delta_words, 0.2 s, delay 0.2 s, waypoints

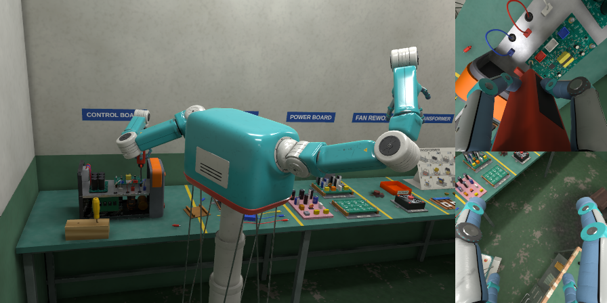R 622 218 1249, 45 74 50, 33 38 -86, 126, tips 0 -73 123, 72 0 123, 0 72 123, -72 0 123. L -397 689 1856, -1 100 0, -97 -2 -23, 35, tips 0 23 122, 24 0 122, 0 -25 122, -25 0 122. Base. Camera 1011, 3 32 95, 100 -8 0

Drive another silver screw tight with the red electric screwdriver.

R right 0 tipaway 0m500500500r500500500 L left 20 up 27 near 4 cw 1 close 15t500468479i457501466m500542467r544500464 B501500500
